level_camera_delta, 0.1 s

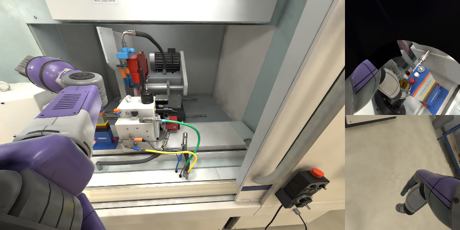R 329 816 -272, -32 88 -36, 90 39 16, 13, tips 14 27 125, 15 67 125, 6 43 74, -10 40 66. L -459 272 542, 0 100 0, -34 0 -94, 15, tips 16 -26 125, 15 -66 125, 7 -45 62, -10 -43 56. Base. Head 37 31. Camera 1456, 0 52 85, 100 0 0

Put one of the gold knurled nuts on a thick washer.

R501500500500500500499t500501500i500499499m500500500r500500500 L501500500499450500503t500502500i500497500r500500500 B500500500
